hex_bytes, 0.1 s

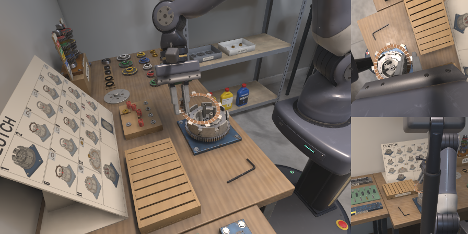R -11 329 442, 6 91 -41, -96 -6 -27, 17. Base. Camera 1344, -5 63 78, 100 8 0

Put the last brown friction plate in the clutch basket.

79B7957F28318E37F5FFF800800800
